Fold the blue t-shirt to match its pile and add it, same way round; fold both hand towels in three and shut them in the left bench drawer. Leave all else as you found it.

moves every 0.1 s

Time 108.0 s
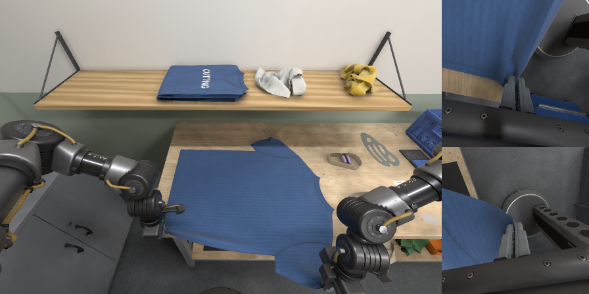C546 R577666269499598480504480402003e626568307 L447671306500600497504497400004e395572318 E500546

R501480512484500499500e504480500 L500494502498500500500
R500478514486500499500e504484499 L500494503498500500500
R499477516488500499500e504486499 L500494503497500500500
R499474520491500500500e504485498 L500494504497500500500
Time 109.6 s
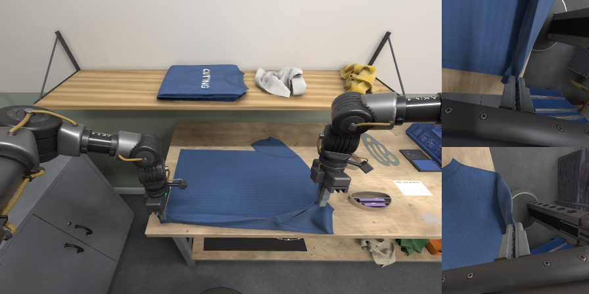C546 R577631319500593463504463407003e621538311 L447663318500596473504473404004e398564321 E500546

R501503542508500499500 L501500510493500500500
R501507541509500499500 L500502510493500500500
R500509542509500500500 L500503510493500500500
R500510540508500500500 L499503509493500501500
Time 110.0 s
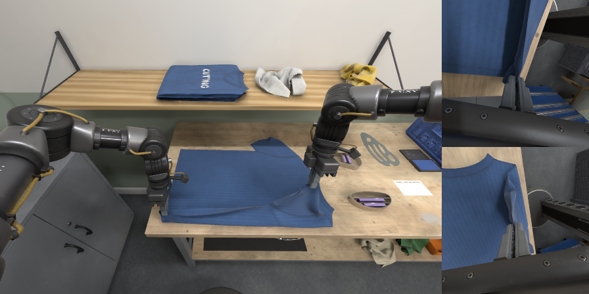C546 R577634336500596473504473404003e616538315 L447664322500593464504464407004e402565322 E500546

R501511538508500500500e486502509 L500503509493500501500
R501516537508500500500e485508510 L500504509493500500500
R501519536507500500500e486516510 L500505509493500500500
R500524533506500500500 L500506508493500500500
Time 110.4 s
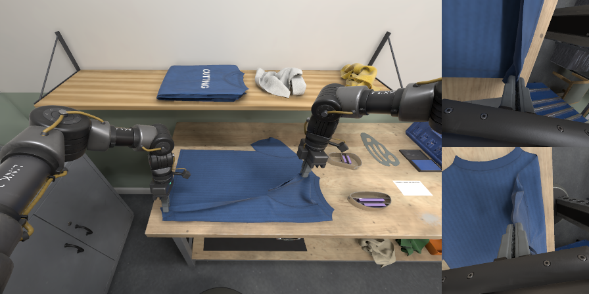C546 R577641351500598482504482402003e610542319 L447666326500589454504454411004e410567324 E500546

R501528532506500499500 L500507507492500500500
R501531528505500499500 L500508506492500500500
R500533524505500500500 L500508505493500500500
R500534519504500500500 L500507505494501501500
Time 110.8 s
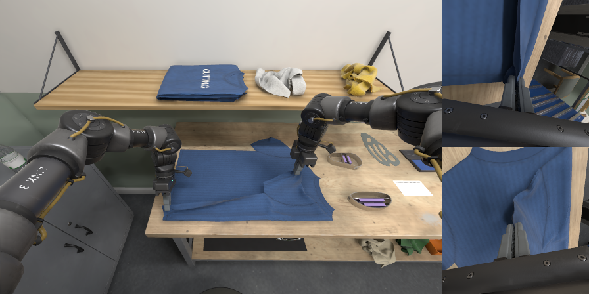C546 R577654362500599489504489401003e602552323 L447669329500583445504445417004e420571326 E500546

R500535516 L500508503495501501500
R500537513502500500500 L500509502495500500500
R500537511 L500508502495500500500
R500532507 L500507502496500500500e524508499
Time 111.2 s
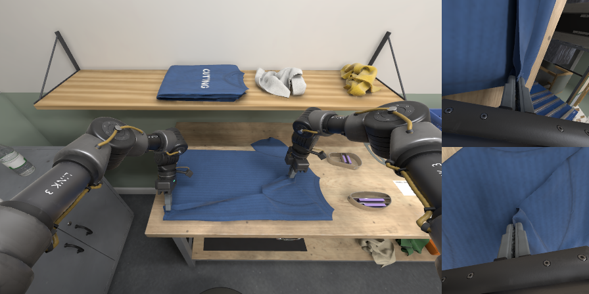C546 R577669368500600490504490401003e595563325 L447673330500579439504439421004e431576326 E500546

R500524504 L500505501497500500500e518505499
R501512502
R500504500501500500500 L500500500
L500500500
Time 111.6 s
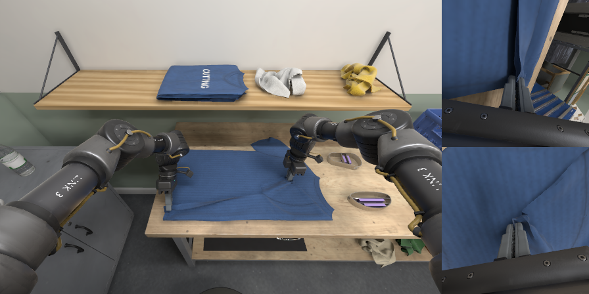C546 R577674369500600491504491400003e591569326 L447674330500578437504437422004e436578326 E500546

hold
hold
R501500503 L500500501501500500500
R501499506501500500500 L500500502503500500500
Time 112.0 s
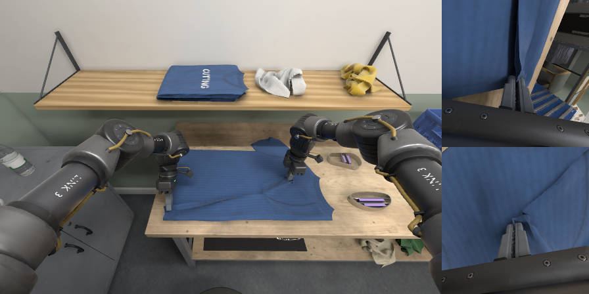C546 R577674369500600491504491400003e591569326 L447674330500579438504438421004e435577326 E500546

R500499509502500500500 L499499503505500500500
R499498512503500499500 L499499504507500500500
R499498511 L500499504507500500500
R500499508502500500500 L500499503505500500500
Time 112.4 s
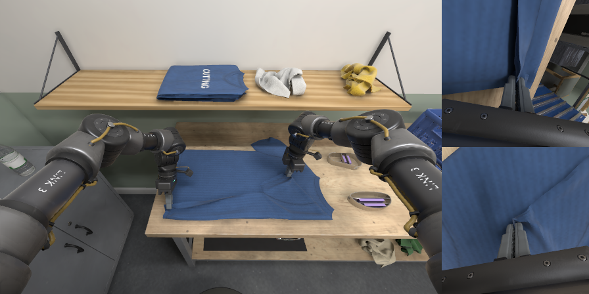C546 R577673374500600494504494400003e588570326 L447674332500584446504446416004e428574326 E500546

R501500504 L500499502503500500500
hold
hold
hold
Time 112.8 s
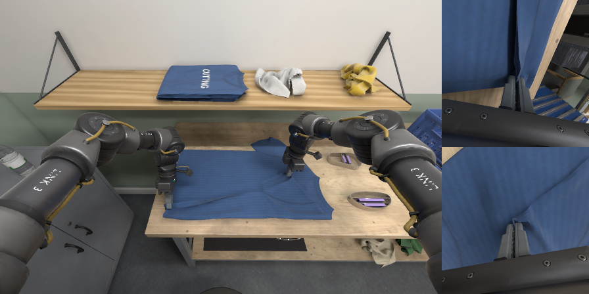C546 R577673374500600495504495400003e588570326 L447673332500585447504447415004e426573326 E500546

hold
R499499501500500500521 L499500500502500500518
R500499501501500500500 L500499501506500500500
R500498501 L500499503510500500500
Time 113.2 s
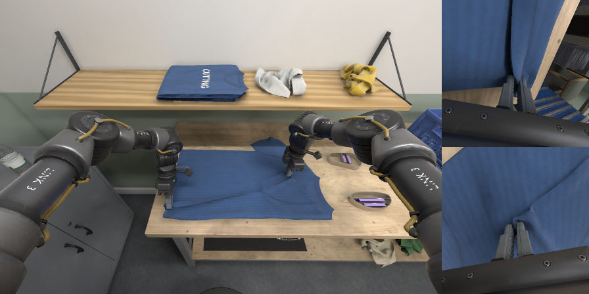C546 R577673374500600495504495400015e588570326 L447673333500588452504452412015e423572326 E500546

R500498501502500500500 L500499505512500500500
R500498502503500500500 L500499507513500499500
R500499503505500500500 L500499509513500499500
R500499504505500500500 L501500512514500500500
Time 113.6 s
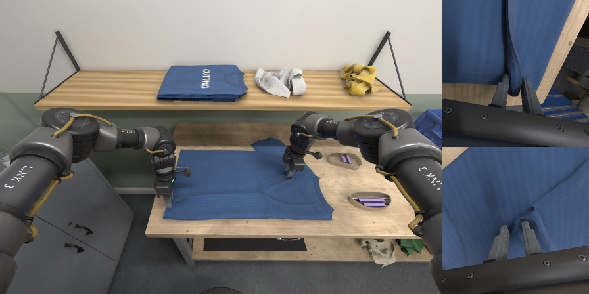C546 R577672376500600500504500400024e591568326 L447673336500595469503469405022e413569325 E500546

R500499504505500500500 L501500514514500500500
R500499505505500500500 L500500515514500500500
R500499505505500500500 L500500516513500499500
R500498505506500500500 L500499517513500499500
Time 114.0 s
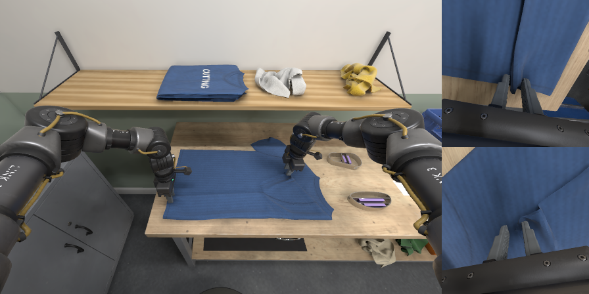C546 R577672378500600507504507400024e595568325 L447673343500599488503488401022e408567324 E500546

R500496506507500500500 L500497519512500500500
R500493507507500500500 L501493521512500500500
R500490507507500500500 L502490522511500500500
R500488507508500500500 L502487521510500500500
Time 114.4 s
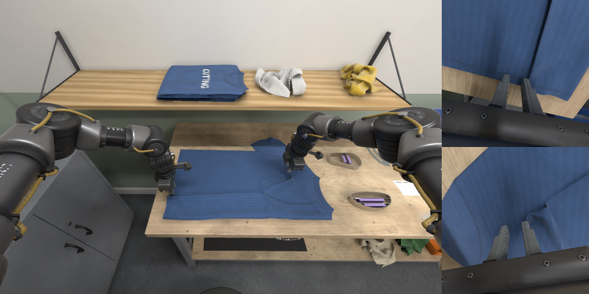C546 R577669381500598518504518402024e600566323 L447670351500600504504504400022e405564323 E500546

R499487506509500500500 L501486518509500500500
R499486506509500500500 L501484515508500500500
R499485506509500500500 L501483512507500500500
R498487505508500500500 L501485509505500500500
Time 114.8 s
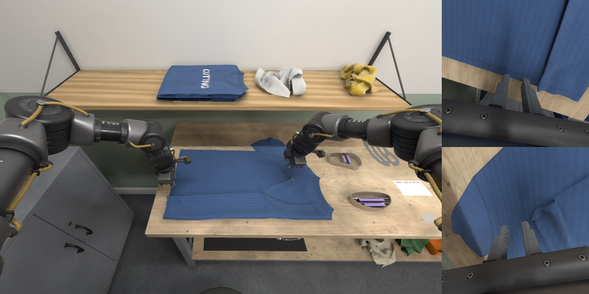C546 R576663383500595530504530405024e606562321 L448664357500599515503515401022e404560323 E500546

R499490503506500500500 L500488506503500500500
L500494503502500500500
R500498500501500500500
R500500500 L500500500
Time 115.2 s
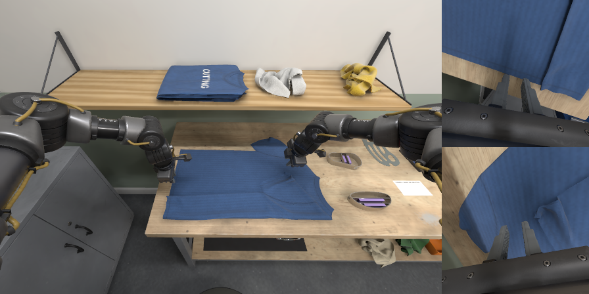C546 R576661384500594534504534406024e608561320 L448661359500598518504518402022e403558323 E500546

hold
hold
L500499500
R500499500e502503499 Le499501500
Re504504498
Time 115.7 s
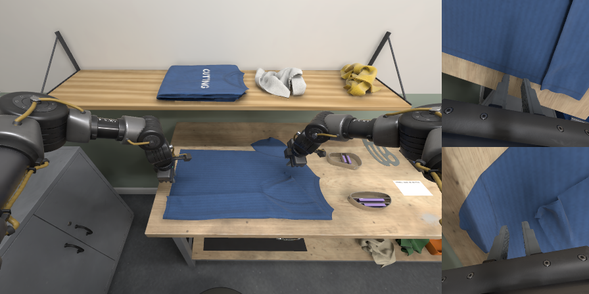C546 R576661384500594534504534406024e608561320 L448661359500598518504518402022e403558323 E500546

hold
Re502503499 Le498502500
Re503504499 Le497503499
Re503506499 Le497505499
